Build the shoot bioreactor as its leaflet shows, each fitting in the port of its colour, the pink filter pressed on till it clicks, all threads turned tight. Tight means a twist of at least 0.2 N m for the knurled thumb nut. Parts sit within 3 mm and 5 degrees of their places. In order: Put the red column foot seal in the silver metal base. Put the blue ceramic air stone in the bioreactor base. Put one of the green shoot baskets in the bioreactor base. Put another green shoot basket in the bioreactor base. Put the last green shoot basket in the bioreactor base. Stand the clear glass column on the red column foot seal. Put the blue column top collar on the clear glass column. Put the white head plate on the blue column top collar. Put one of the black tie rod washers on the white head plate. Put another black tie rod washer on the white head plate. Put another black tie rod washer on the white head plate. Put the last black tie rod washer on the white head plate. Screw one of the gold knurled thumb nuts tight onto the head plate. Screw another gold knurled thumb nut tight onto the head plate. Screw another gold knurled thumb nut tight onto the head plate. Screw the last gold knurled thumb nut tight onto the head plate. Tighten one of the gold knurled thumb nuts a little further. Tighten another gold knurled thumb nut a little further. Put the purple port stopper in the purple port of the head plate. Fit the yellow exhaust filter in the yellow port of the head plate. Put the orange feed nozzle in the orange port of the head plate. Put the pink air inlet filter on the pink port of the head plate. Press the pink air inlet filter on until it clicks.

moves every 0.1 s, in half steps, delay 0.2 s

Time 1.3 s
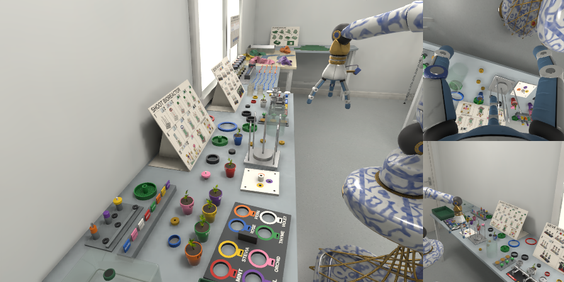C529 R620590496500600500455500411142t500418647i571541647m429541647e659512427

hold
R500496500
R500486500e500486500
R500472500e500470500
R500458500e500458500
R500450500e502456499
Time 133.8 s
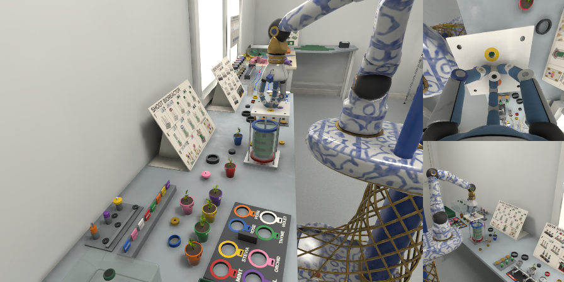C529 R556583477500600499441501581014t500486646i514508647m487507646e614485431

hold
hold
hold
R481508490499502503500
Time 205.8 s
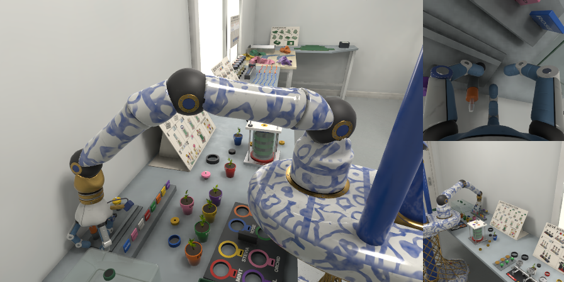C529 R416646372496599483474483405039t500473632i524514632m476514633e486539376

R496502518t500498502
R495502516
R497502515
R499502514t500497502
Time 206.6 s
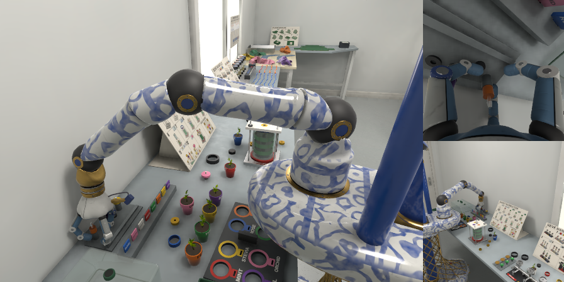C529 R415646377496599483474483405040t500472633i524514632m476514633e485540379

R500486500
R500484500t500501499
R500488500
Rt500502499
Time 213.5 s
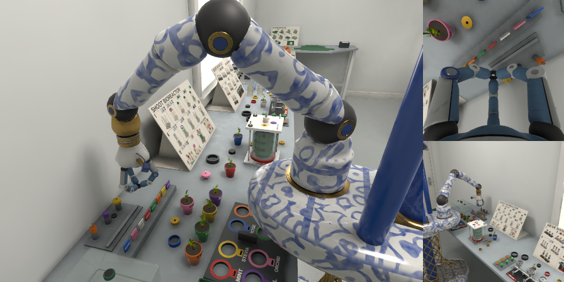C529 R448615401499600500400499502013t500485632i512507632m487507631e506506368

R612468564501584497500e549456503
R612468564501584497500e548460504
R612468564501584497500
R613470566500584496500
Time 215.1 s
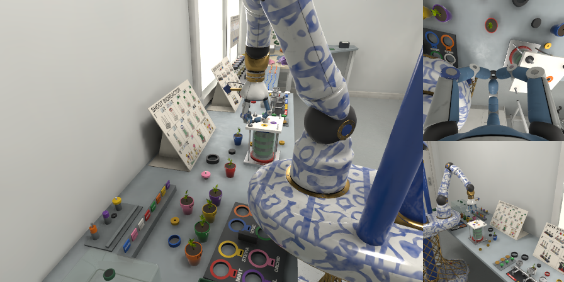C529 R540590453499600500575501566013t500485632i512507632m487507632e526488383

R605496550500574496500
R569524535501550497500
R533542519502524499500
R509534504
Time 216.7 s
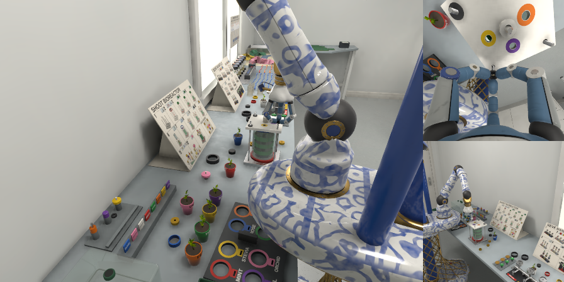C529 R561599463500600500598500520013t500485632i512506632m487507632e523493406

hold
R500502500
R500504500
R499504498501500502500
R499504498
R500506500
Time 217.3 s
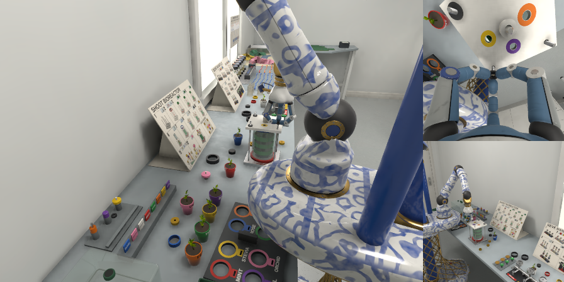C529 R561599463501600500598499520013t500485632i512506632m487507632e523493406

R500506500i496496497m506497496
R500506500
R502506499
hold
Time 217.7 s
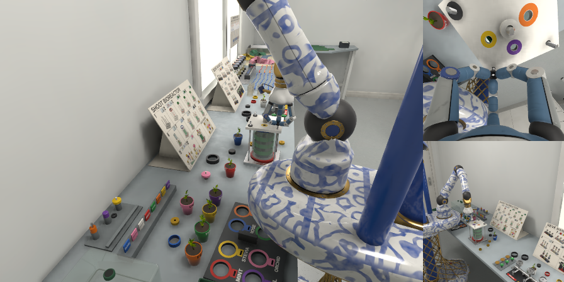C529 R561601463500600500598500520013t500485632i512506632m487507632e523493407

hold
hold
R497508499
R497516499
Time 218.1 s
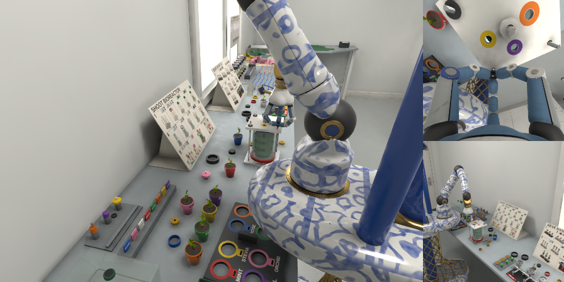C529 R561601463500600500598500520013t500485632i512506632m487507632e523493407

R500516500
R500512500
hold
R500502500t500503498i497497498m504498497
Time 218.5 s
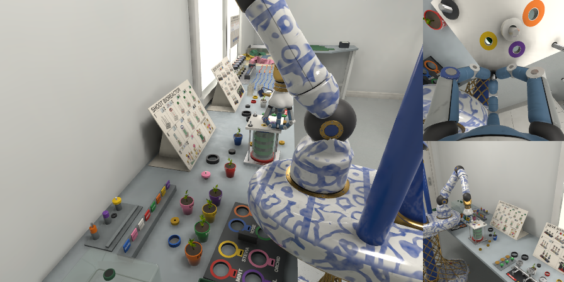C529 R561604463500600500598500520013t500485632i512506632m487507632e523493409

Rt500501499i499499499m501499499
Rt500499500i501500500m499500500
Rt500498500i501501500m499501500
Rt500497500i502501500m498501500
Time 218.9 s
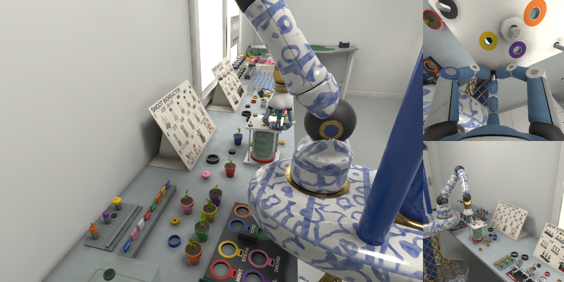C529 R561605463500600500598500520013t500485632i512506632m487507632e523494409

Rt500497500i504503500m497502500
Rt500497500m497502500
Rt500498501
hold
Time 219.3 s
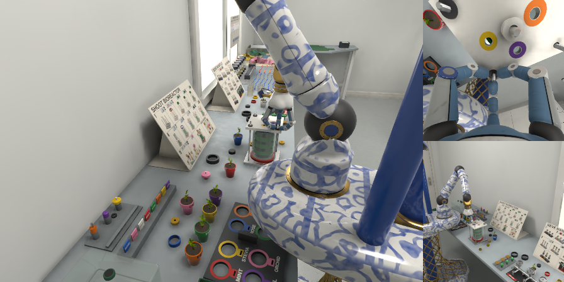C529 R561605463500600500598500520020t500482632i516508632m484508632e523494409

hold
R500472500
R497440499499498498500
R482414492499486498500e501482436
R462412484497472499500e503482421
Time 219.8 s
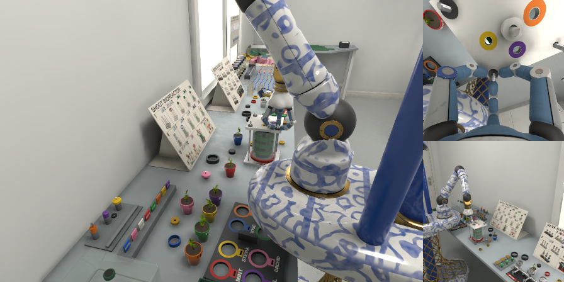C529 R561601463500600500598500520023t500480633i517509632m483509632e524492405

R432446471498450501500e505484417
R406490458498432501500e508486423
R392518452500420500500
R389526451500418500500
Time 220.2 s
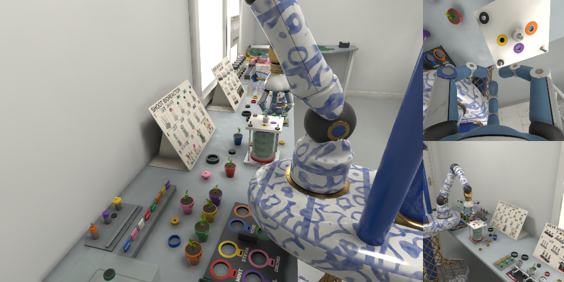C529 R553588460500600500592500539023t500480633i517509632m483509632e524489393

R392530447498420501500
R393532445498420501500
R393532442498418501500
R395532441499418503500
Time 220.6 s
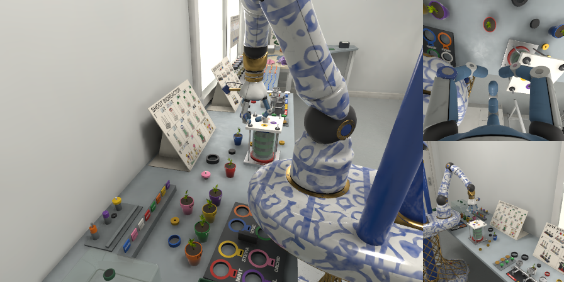C529 R531592450501600500556499583023t500480633i517509632m483509632e527487381

R399532439499420503500
R399532439499420503500
R399532439498418501500
R399532439496418502500e471518493
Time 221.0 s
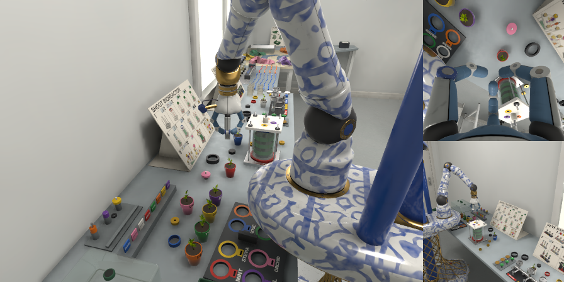C529 R507600437501600500495500600023t500480633i517509632m483509632e527487376

R397532440497418504500e464524492
R395534441497418504500
R396532443499420503500
R395532445499420503500
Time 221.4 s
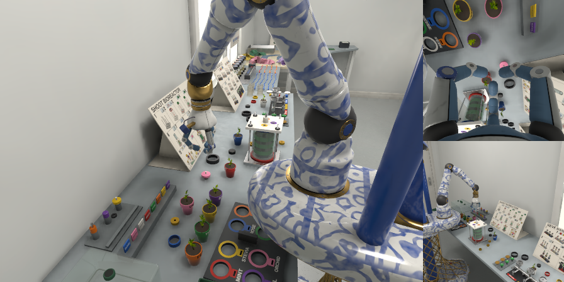C529 R486607425501600500440501580023t500480633i517509632m483509632e520492374

R395532445499418503500
R395532445496418502500
R395532445496418502500e449548498
R395532445497420504500
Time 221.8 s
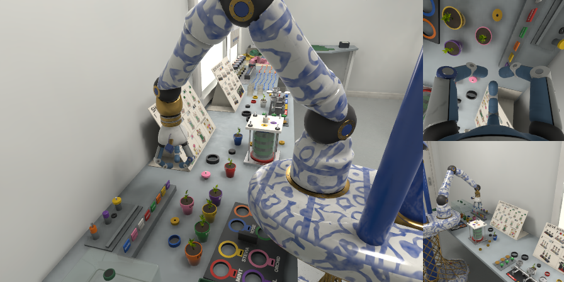C529 R464613413501600500406501534023t500480633i517509632m483509632e510500373

R395534445499420503500
R396532447499420503500
R399532448497420504500
R405530451497426504500
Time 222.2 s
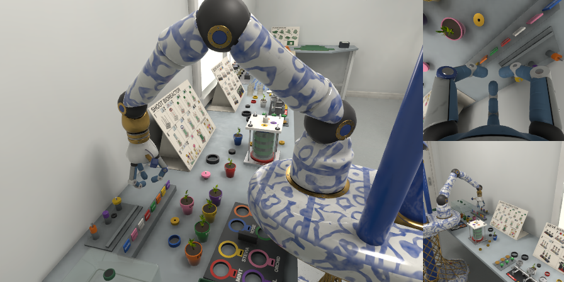C529 R443620402502600500403502477023t500480633i517509632m483509632e500512373

R423524462499440503500
R445518473499456503500
R470508487499476503500
hold
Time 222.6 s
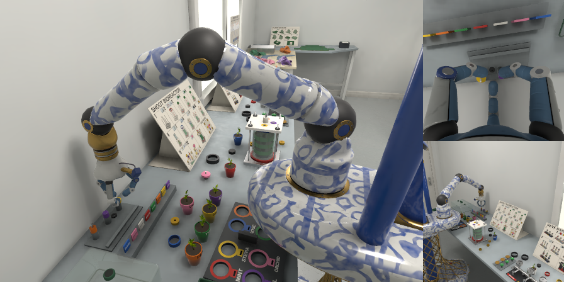C529 R425625393501600500424501435023t500480633i517509632m483509632e492524375

hold
hold
R501502502t500495500i505503501m495503501
R502504504499500498500t500489500i510506500m490506500
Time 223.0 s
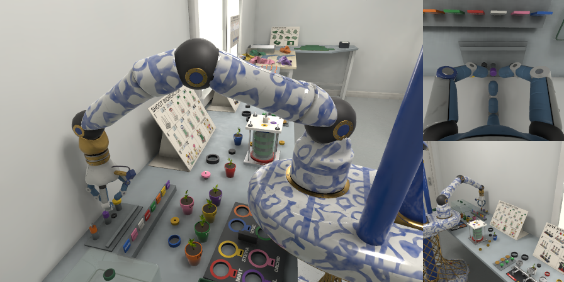C529 R423626392501600500429500430023t500480633i517509632m483509632e492525375

R503506505498500496500t500486503i514508505m486508505
R503506505498500496500t500486509i515509511m485509511
R503506505498500496500t500486512i510506511m490506511
R506506506t500491509i507504508m493505508
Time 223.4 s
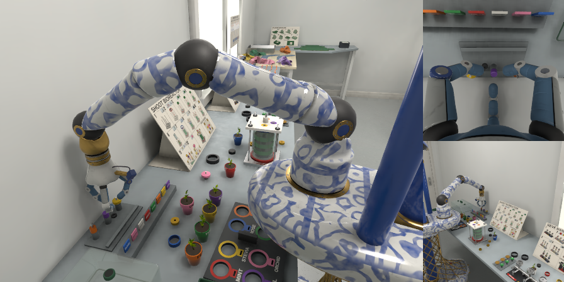C529 R423627392502600499429501430047t500468635i528516635m472515635e491526376

R506506506500500496500m497502503
R506508506500500496500t500497501
R504510507500500496500t500499499
R505508509497500495500t500500499
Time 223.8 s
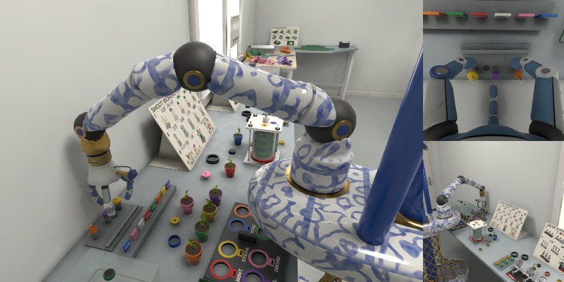C529 R424628394505600498429502430069t500458646i537521645m463521645e490528377

R507508508497500495500t500501500
R507508508498500496500
R506510506500500496500
R505510509499500494500
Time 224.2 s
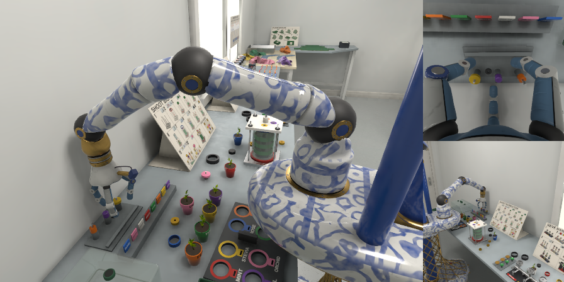C529 R425630395508600497429504430070t500457645i537521646m463521645e489530379

R505510509499500494500
R507508508498500496500
R506510506498500496500
R503514505498500496500
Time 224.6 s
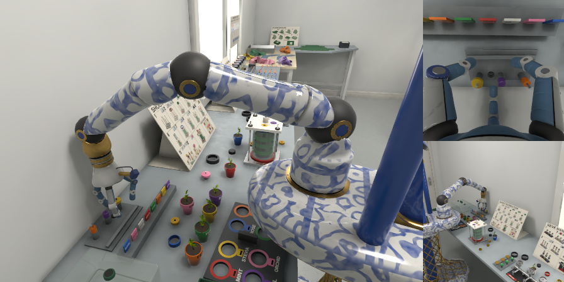C529 R426632396512599496429506430070t500457645i537521646m463521645e488532380

R502530504e490526499
R504544503499500498500
R503540501
R501526502
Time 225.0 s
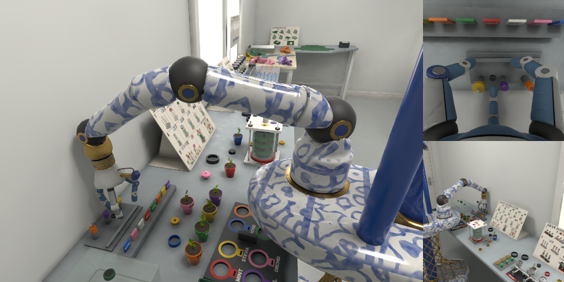C529 R427637398514599495429507429070t500457645i537521646m463521645e486537381

R500514500
R500508500
R500504500
hold
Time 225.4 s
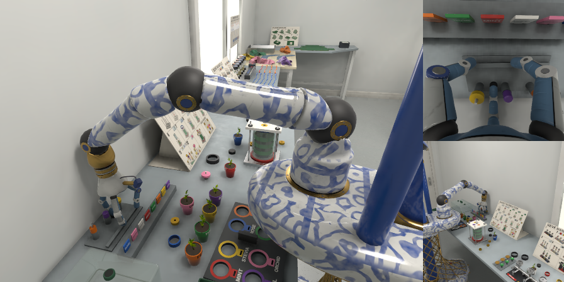C529 R427642398514599495429507430070t500457645i537521646m463521645e486539381

R506504499
R511504499m499501501
R512502498
R512502498m498501502
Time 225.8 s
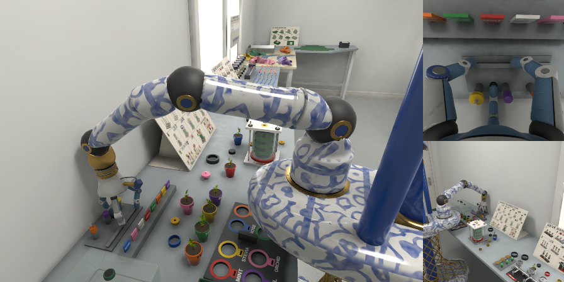C529 R428643398514599495429506430069t500457645i537521646m464521644e486538381

R514504497
R514504497
hold
hold
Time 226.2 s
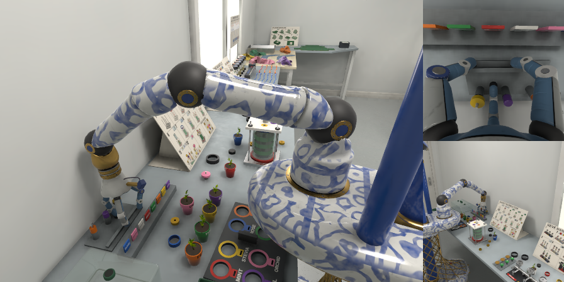C529 R430642397513599495429506430069t500457645i537521646m464521645e487536380

R503498501m497502501
R503492501
R500486500
R500484500m499500500
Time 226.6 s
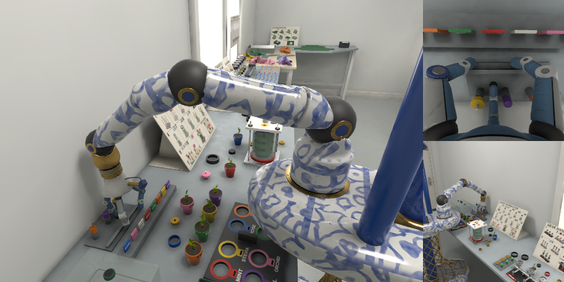C529 R431642397514599495429507430070t500457645i537521646m462522646e487535380

R500490500m501499499
hold
hold
hold
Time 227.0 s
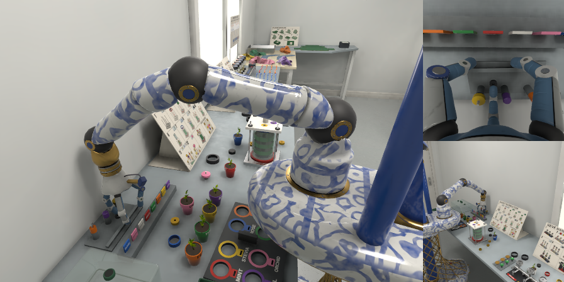C529 R431640397514599495429507430070t500457645i537521646m462521645e487534380

R500470500
R498442501t500503497i498499497m503499497
R494436501501496502500t500507492i493496490m508496490
R490452503502494504500t500511489i490494488m510494488
R488472504500494504500t500511491i490495491m509494491
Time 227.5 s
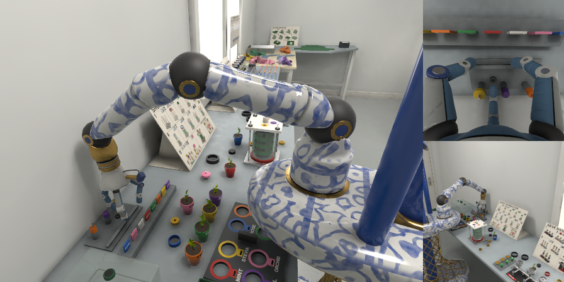C529 R431634397514599495429507430068t500458645i537521645m463521645e489531380

R490484503500496504500t500508495i491495496m509495496
R492492502502496504500t500504498i492495499m509495499
R492494502502496504500t500503499i495497499m505497499
R492496502500496504500t500504499i495497499m505497499
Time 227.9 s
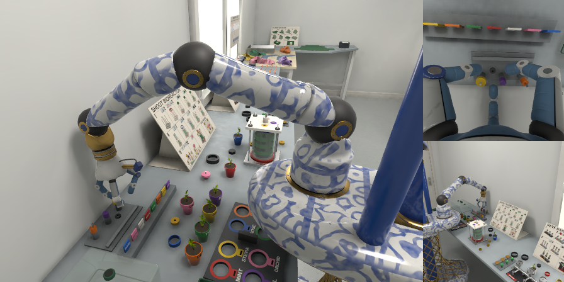C529 R428627398511599496432505427042t500471634i525514634m475514633e490527380

R490498503500496504500t500505500m503498500
R492498502500496504500t500507500
R492498502502496504500t500505498i495497497m505497497
R493500504502496504500t500501500i499500500m501500500
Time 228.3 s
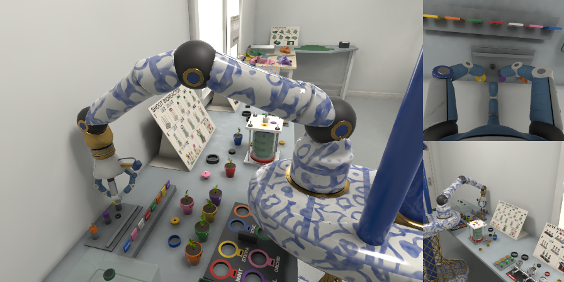C529 R426626398508600497434504425027t500476633i518510632m482510633e490526380

R490500503502494504500t500501499i497498499m504498498
R492502502500494504500t500506497i492495495m508495495
R492502502500496504500t500501500i501501501m498501501
R493504504500496504500
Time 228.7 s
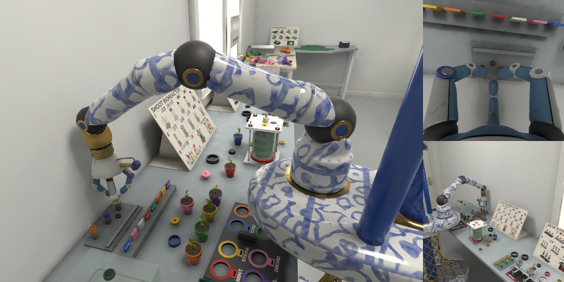C529 R424626399506600499437503422020t500480632i515509631m486508631e490527380

R493506504
R494506501501496502500t500499501
R492512502502496504500
R490536503503496505500e490522494
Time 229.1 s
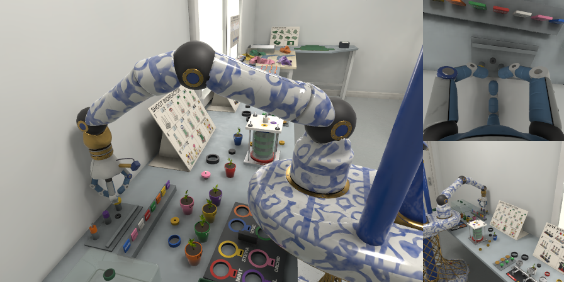C529 R423627399504600499439501421022t500481632i516509632m483509632e490527381

R488560504501494506500e485536497
R492566502
R498556501
R500534500
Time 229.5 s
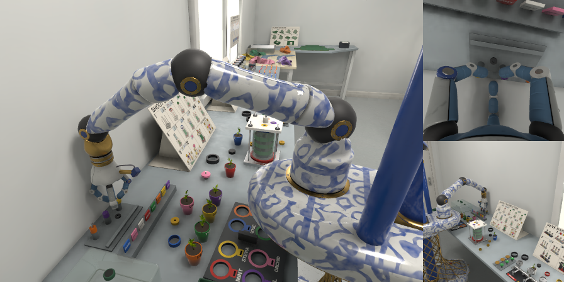C529 R421636400501600500442500418022t500481632i516510632m483510632e487533381

R500514500
hold
hold
R500510500
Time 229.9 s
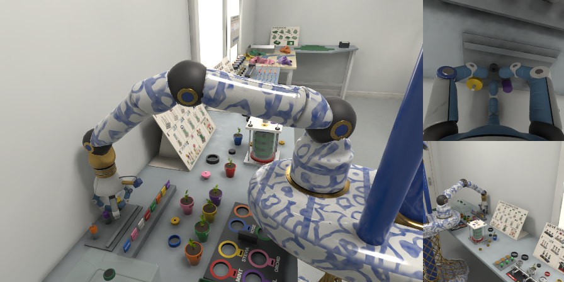C529 R421642400500600500442500418022t500481632i516510632m484510632e487536381

R500520500
R500526500
R500524500m499500501
R500520500
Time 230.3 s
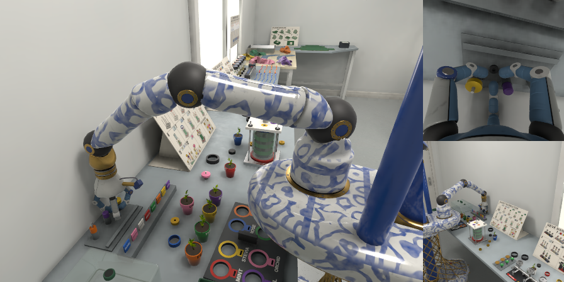C529 R421644400500600500442500418022t500481632i516510632m484510632e486537381

R500514500
R500510500
hold
hold
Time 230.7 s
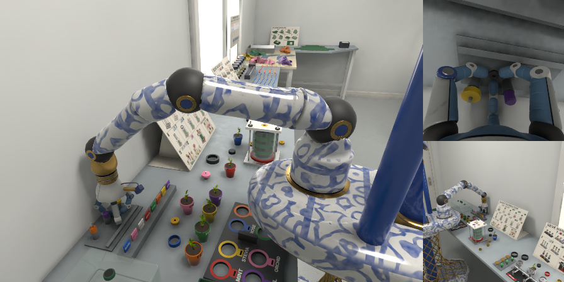C529 R421648400500600500442500418023t500481632i516510632m483510633e485540381

Rt500502500i498499500m502499500
Rt500505500i496497500m504498500
hold
Rt500504501i496498501m504498501
Rt500498501i500500501m501499501
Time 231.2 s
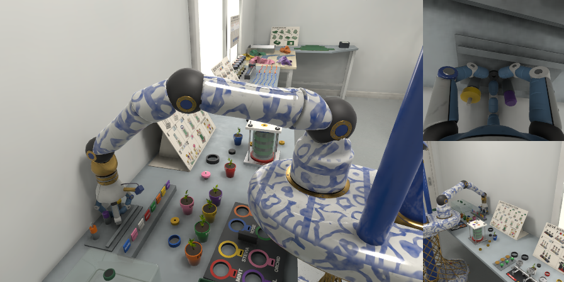C529 R420648400500600500442500418016t500484632i514508632m486508632e485540381

Rt500500499i498499498m502499498
Rt500502498i496498497m504498497
hold
Rt500503499i496498498
